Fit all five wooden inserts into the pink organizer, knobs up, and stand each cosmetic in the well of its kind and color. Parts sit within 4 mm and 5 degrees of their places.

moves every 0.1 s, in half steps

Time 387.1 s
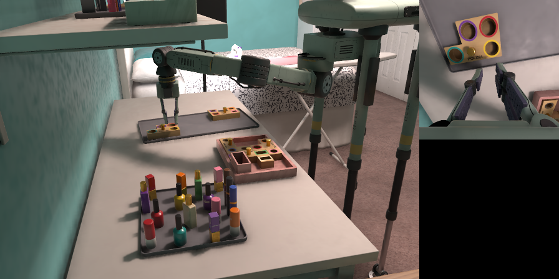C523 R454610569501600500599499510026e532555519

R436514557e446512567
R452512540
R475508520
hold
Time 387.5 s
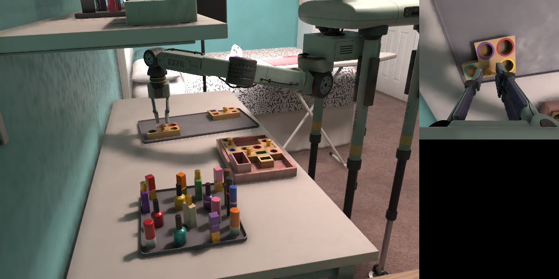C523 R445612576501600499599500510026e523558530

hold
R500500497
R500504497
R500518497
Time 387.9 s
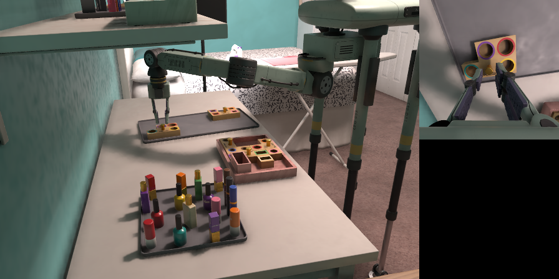C523 R446613576500600499599500510026e523558530

R500532497
R500536500
R500530500
R500518500
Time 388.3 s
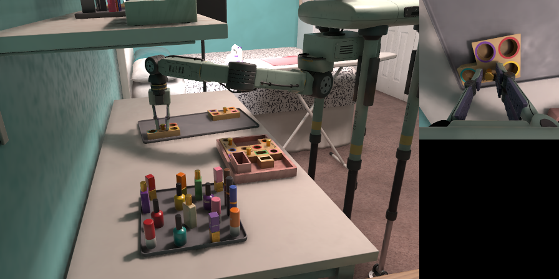C523 R446619576500600499599500510026e522561529

hold
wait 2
R500500500500500500482
hold
hold
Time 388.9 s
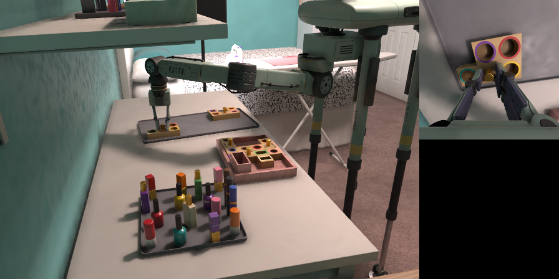C523 R446620576500600499599500510022e522562528

hold
hold
hold
hold
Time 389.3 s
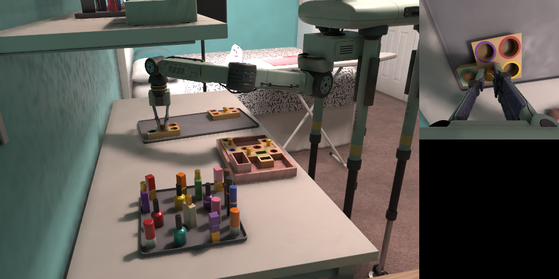C523 R446620576500600499599500510015e522562528

hold
hold
hold
R502474499
R508450497
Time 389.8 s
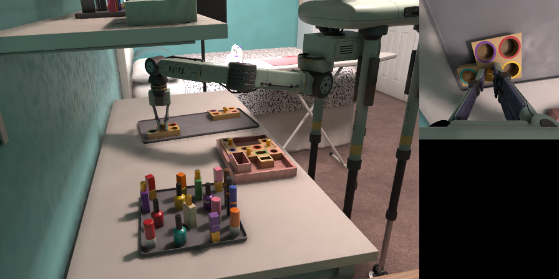C523 R446618576500600499599500510015e523561529

R527446489500512500500e521468481
R547460482502530499500e535470463
R566474471502552499500
R575482467502568499500
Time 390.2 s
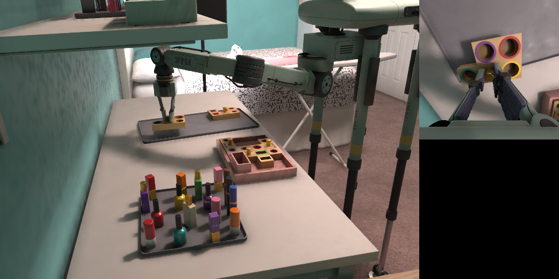C523 R454609572499600500600501490015e529556522

R578486467499578498500
R574488468499580498500e551504445
R568490473500578497500e547506453
R566490471500580497500e547510456
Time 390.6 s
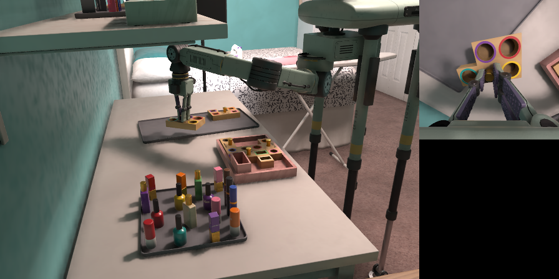C523 R470607566499600500579501439015e540556510

R563490474500580497500e545512460
R560492476499578498500e542516463
R559492475499578498500e541518465
R557492476500578497500e543518467
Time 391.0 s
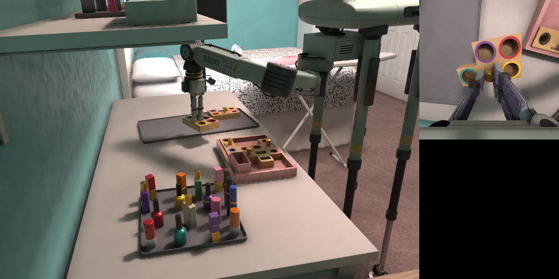C523 R483605561499600499534500406015e550559502

R559490475500580497500e551494471
R557490476500580500500e555488473
R557490476500578500500e553496474
R559492475500578497500e556492477
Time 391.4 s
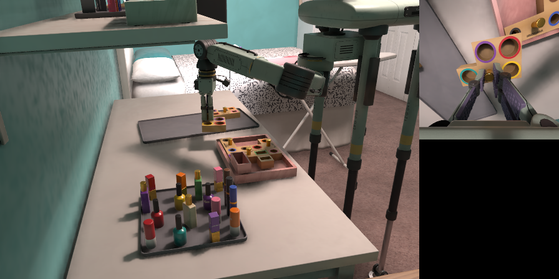C523 R495603556499600500477500403015e561559496

R559490475500576497500e557492479
R562490475499576498500e561490481
R563490474500578500500e566492481
R563490474499578498500e571488483
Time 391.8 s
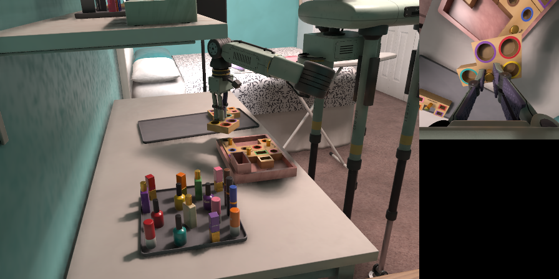C523 R508602551499600500429500430015e574557491

R568488470499578498500e573498484
R572488469499576498500e580500486
R577490468500574500500e591498490
R575496470499566498500e596490496
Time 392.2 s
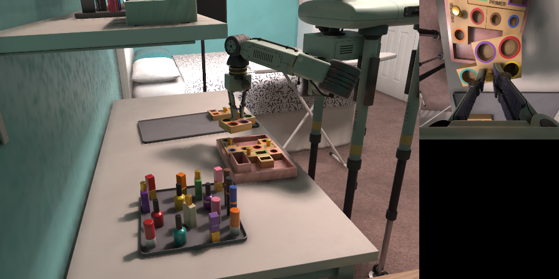C523 R523599544499600500402499478015e592557489

R557516476500544497500e574502498
R536536485500522497500e548518496
R517548492e521526494
R506548498e508524494
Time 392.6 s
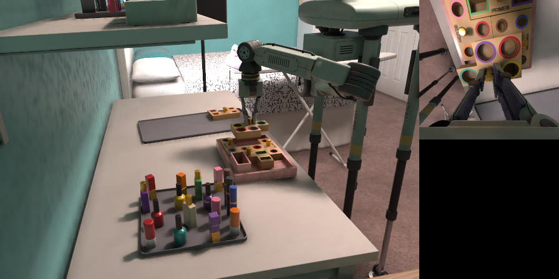C523 R532606541500600500400500499015e603560488

R500530500
hold
R500498500
hold
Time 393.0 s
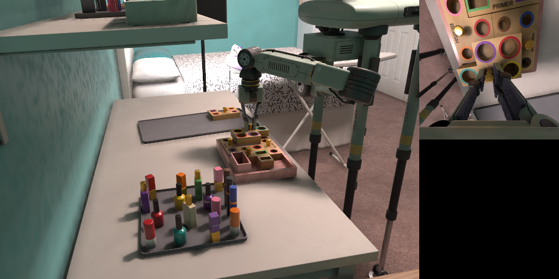C523 R532610541500600500400500499015e603562487

hold
hold
R500500500500502500500
R501502502
R501506502
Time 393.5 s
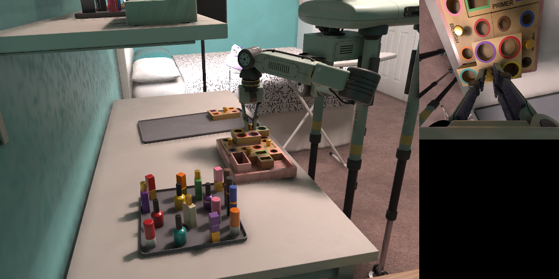C523 R532610541500600500400500500015e603562487

R501510502
R500512500
R500512500
R500510500
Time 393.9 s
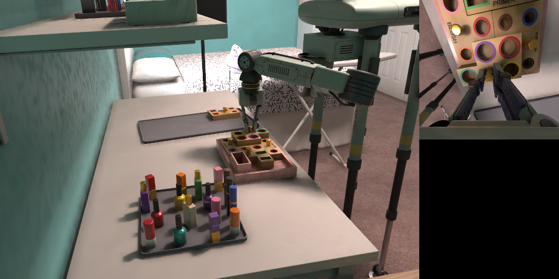C523 R532613541500600500400500500015e603564487

R500510500
R500510500
R501512502
R501510502
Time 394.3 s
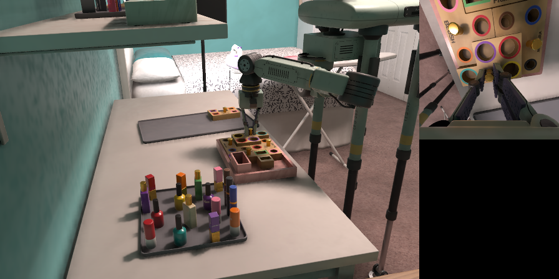C523 R532615541500600500400500500015e603565487

R500510500
R500510500
R500512500
R500510500
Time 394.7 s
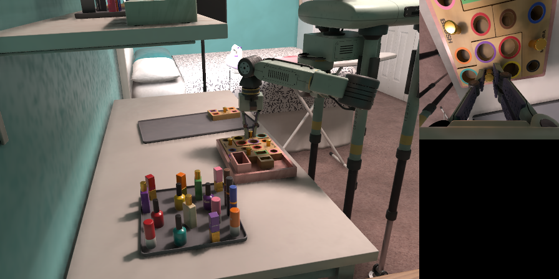C523 R532617541500600500400500500015e603566487

R500506500
R500502500
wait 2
R500502500500500500511
hold
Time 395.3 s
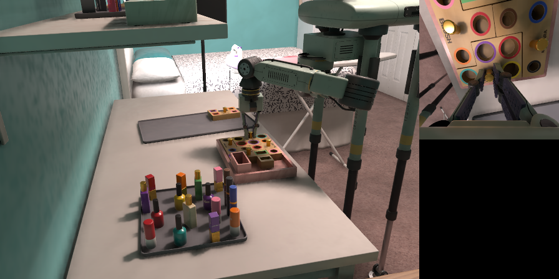C523 R532618541500600500400500500018e603567487

hold
hold
hold
hold
R500474500e502482503
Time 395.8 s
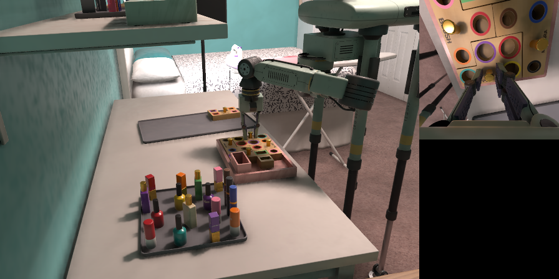C523 R532618541500600500400500500026e603567487

R500450503e499468506
R497444515
R491458535500500500500
R485480565500498500500
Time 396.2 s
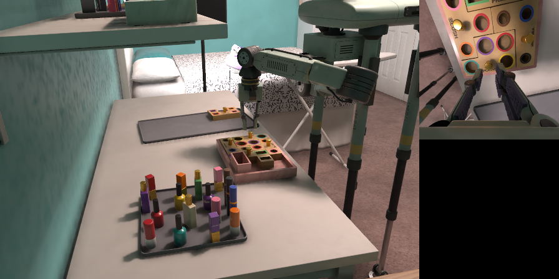C523 R531608544500600500400500500026e600560488

R478494593e411456516
R473504612500496500500e390446527
R472506620e377446540
R472506623501496502500e360480545
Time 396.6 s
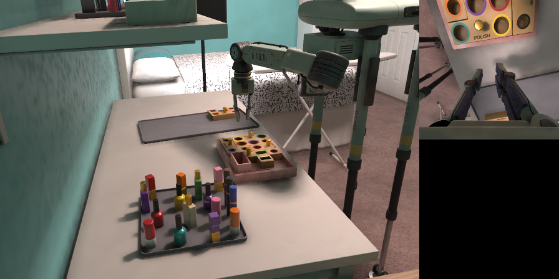C523 R526608566500600499400500497026e578550493

R472506623503494500500e359496554
R470506625503494500500e352514567
R470506622501494502500e366508579
R470506625e373508591
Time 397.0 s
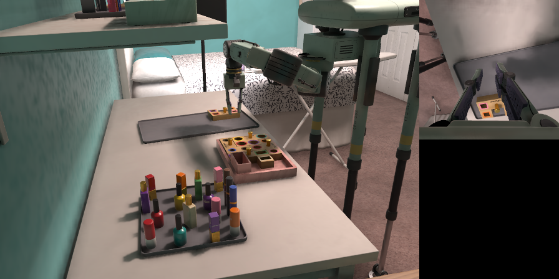C523 R519609591500600499400500493026e548550506

R472506623503496500500e385516597
R472508618503496500500e404514598
R474510606501496502500e425502596
R479510584e449496578
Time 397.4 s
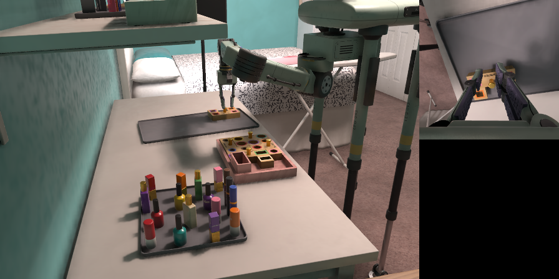C523 R513611616500600499400500491026e527552527

R485510559501498502500e468498553
R490508530
hold
hold
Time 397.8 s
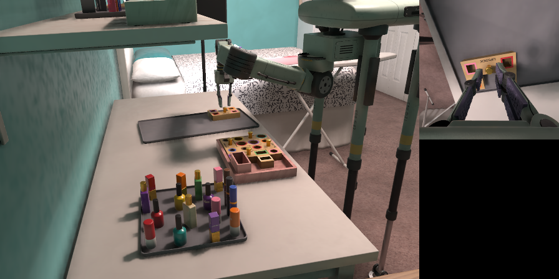C523 R511612624500600499401500490026e522551535

hold
R500516500
R500534500
R500538500
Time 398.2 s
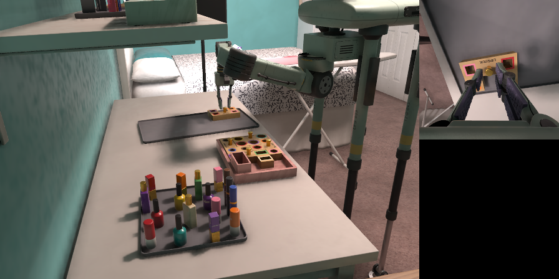C523 R511616624500600500401500490026e522553534

R502530499
R500516500
R500506500
R500500500
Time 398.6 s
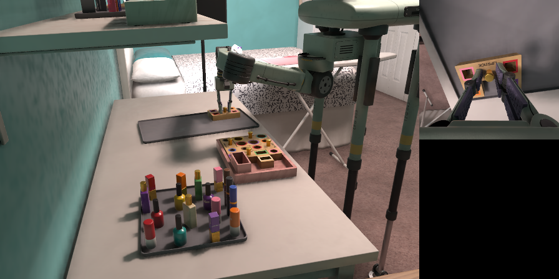C523 R511620624500600500401500490026e521555534

hold
R500500500500500500482
hold
hold
hold
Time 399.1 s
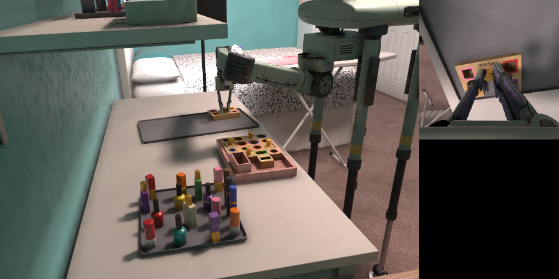C523 R511620624500600500401500490016e521555534

hold
hold
hold
hold
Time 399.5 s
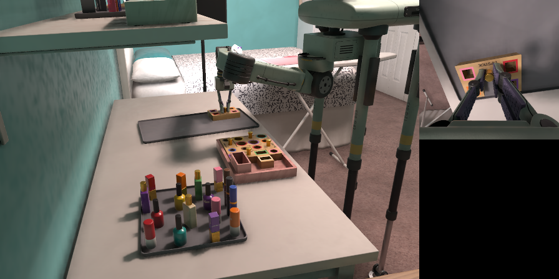C523 R511620624500600500401500490015e521555534

hold
hold
R500474497e508484497
R501452492e514474492
R506448472e524478472
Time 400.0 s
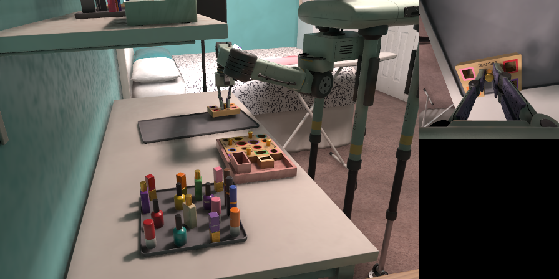C523 R512614623499600500401499490015e522553534

R512462447e533488451
R519474417e553500421
R523482393500502497500e571510402
R526486381e586520395
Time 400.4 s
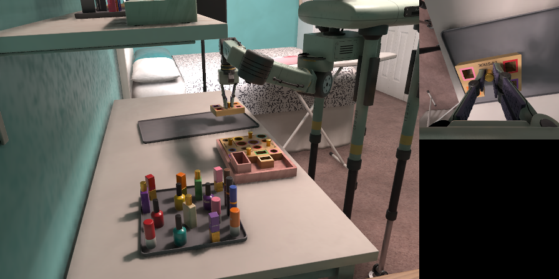C523 R516608604500600501400500490015e533552519

R527486375499504498500e597524400
R527486375e604528406
R529486374e612536413
R529486374499504498500e621536424
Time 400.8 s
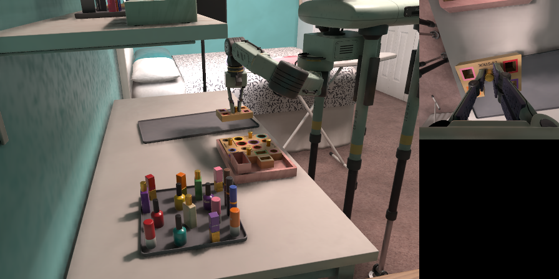C523 R522606579500600501400500492015e555558499

R529486374e639510438
R527486378497504500500e645488456
R527484375e649488468
R527486375499504498500e649484483
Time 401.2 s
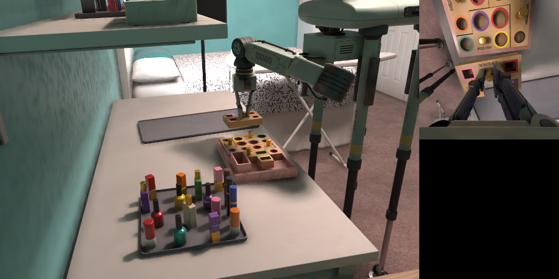C523 R528603553500600500400500495015e585560489

R527488375499504498500e639488496
R527490378e627484507
R527492375498502501500e612494514
R526490374498504501500e603486521
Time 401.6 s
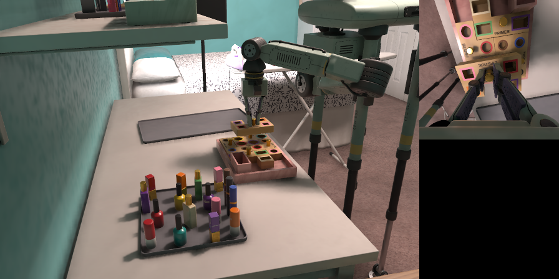C523 R534601527500600501400500497015e612558490

R527490372e582498520
R527490375499502498500e568486523
R525492379499502498500e552486521
R524494385497502500500e539496515
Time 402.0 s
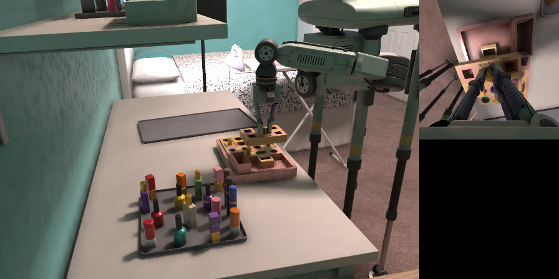C523 R540599501500600501400500499015e627556494

R521500400e525512506
R515520428e516520501
R508538458e510524497
R502550480e506528495
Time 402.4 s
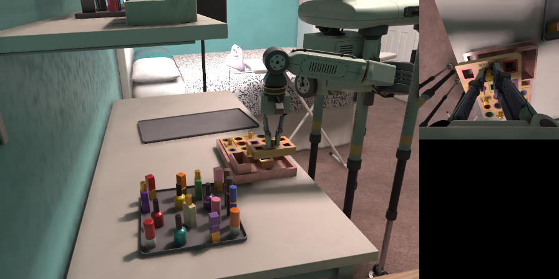C523 R544604488500600500400500500015e632560495

R499548496e505524496
R498532501
hold
hold
hold
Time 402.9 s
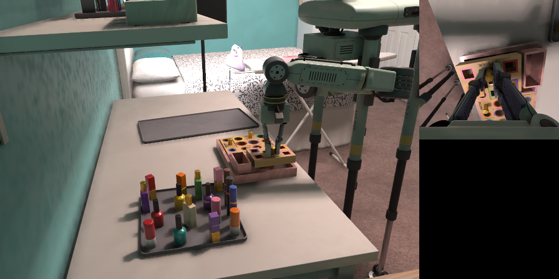C523 R544610488500600500400500500015e632563494

hold
R494500499
R490502497501502502500
R490504497
R493506498
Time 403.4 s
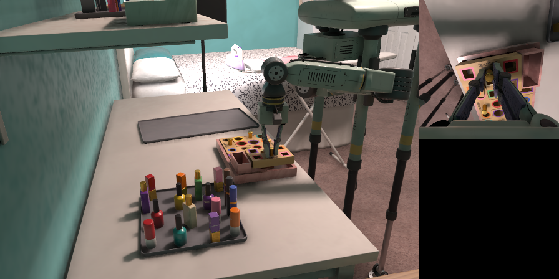C523 R542610487500600500400500500015e631564494

R497508500
R498512501
R501512502
R500512500
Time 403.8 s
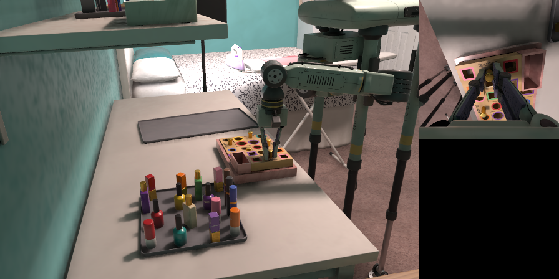C523 R542613488499600500400499500015e631565493

R500510500
R500510500
R500510500
R500512500
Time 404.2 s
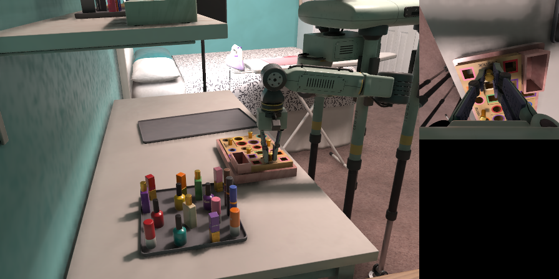C523 R542615487499600500400499500015e631567493

R500512500
R500510500e503500500
R500510500e503500500
R500508500e500500500
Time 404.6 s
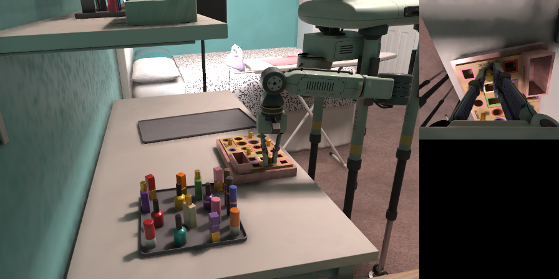C523 R542617487500600500400500500015e631567493

hold
hold
R500502500500500500514
hold
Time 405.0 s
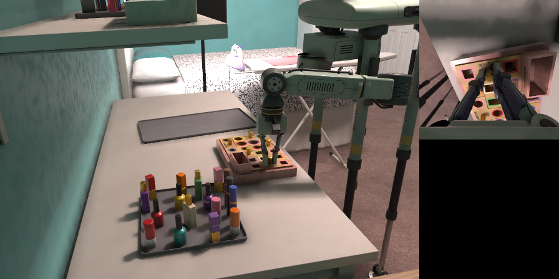C523 R542618487499600500400499500015e631567493

hold
hold
hold
hold
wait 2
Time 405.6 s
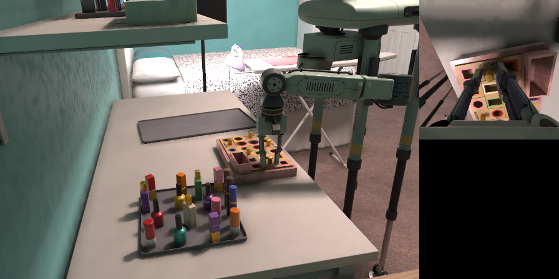C523 R542618487499600500400499500029e631567493

R500474500
R498450497
R483444491499496498500
R465454481499492498500e458468492
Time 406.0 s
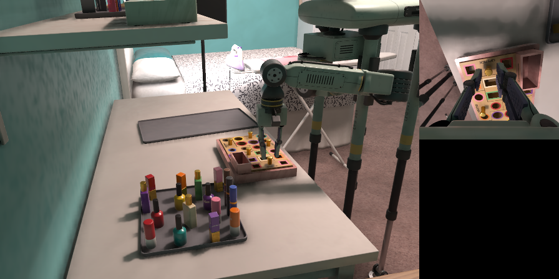C523 R540610487500600500400500499029e629564493

R435470465500482500500e431468486
R412482452500472500500e410476481
R396488444500464500500e392482482
R389488442500460500500e386486487
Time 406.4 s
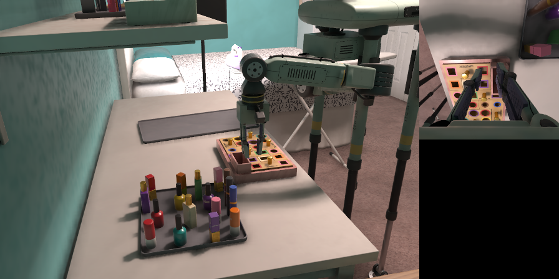C523 R524605478500600501402501481029e612559489

R392490442498462501500e385490493
R399496444498466501500e393498499
R421504457498476501500e417502504
R444508470497486502500
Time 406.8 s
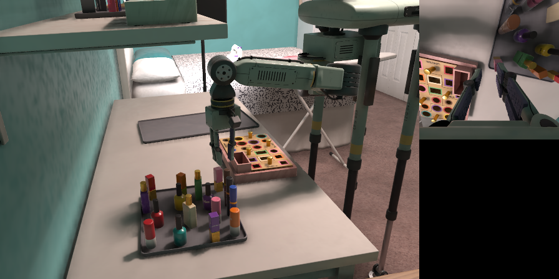C523 R504604466501600502409501459029e589558489

R473508485496494501500
R492504493
hold
hold
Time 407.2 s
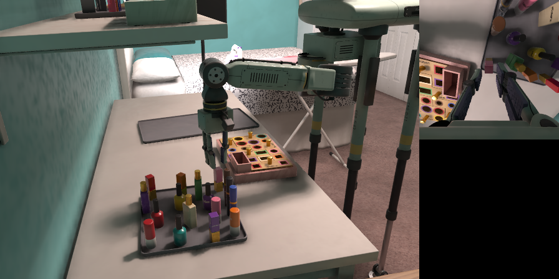C523 R500605464500600500410500456029e586558489

R502522499
R502542499
R502550499
R501538502e508512497
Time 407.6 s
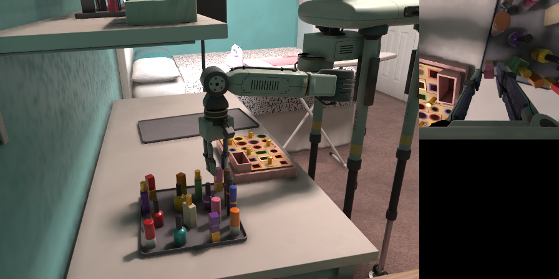C523 R500612464500600500410500457029e587562488

R501520502
R500506500
hold
hold
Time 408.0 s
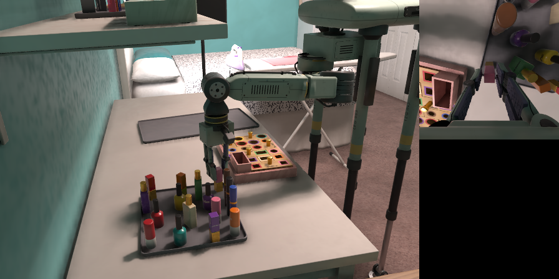C523 R500614464500600500410500457029e587562488

R500500500501500502481
hold
hold
hold
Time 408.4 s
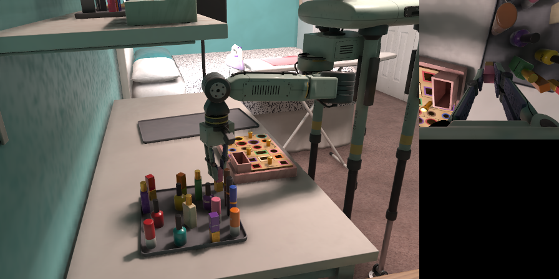C523 R500614464500600500410500457020e587563488

hold
hold
hold
hold
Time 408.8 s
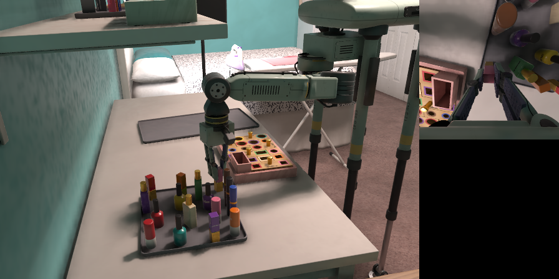C523 R500614464500600500410500457019e587563488

hold
hold
R503472500
R511444504
R535428516499504498500
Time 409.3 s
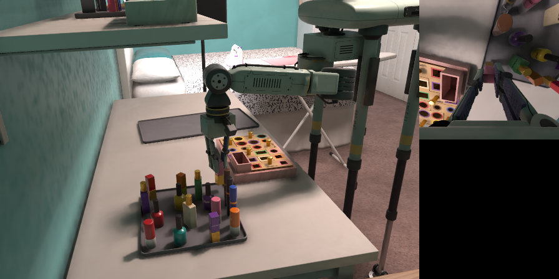C523 R502607465499600500410499457019e588560488

R562432528499508498500e558462506
R585438538500512500500e585464508
R600450547503514500500e599474510
R610470551503518498500e609488514
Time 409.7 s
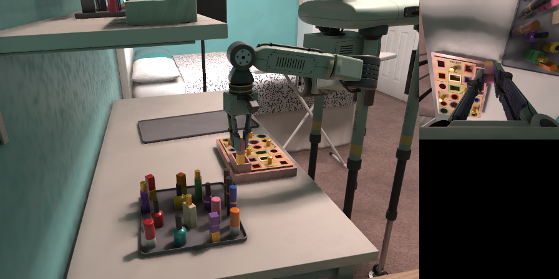C523 R520595474499600499406499465019e605553490

R617486553503520498500e616500519
R617496553503520498500e615508524
R613500551502518499500e609514529
R593518542502514499500e588524525
